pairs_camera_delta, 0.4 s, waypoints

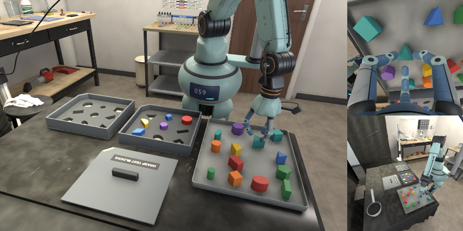R 301 64 812, -3 86 50, -80 28 -53, 37, tips 0 -26 146, 23 14 147, -23 13 146. Base. Camera 1280, 3 -86 -51

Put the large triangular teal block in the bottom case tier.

position x=-1 y=+20 z=+11 rotation rx=+0.0 ry=+0.0 rz=-0.2 grip=+1 thumb thumb_x=+0 thumb_y=+0 thumb_z=+0 index index_x=+0 index_y=+0 index_z=+0 middle middle_x=+1 middle_y=+0 middle_z=+0 | base forward=+0 left=+0 turn_left=+0.0
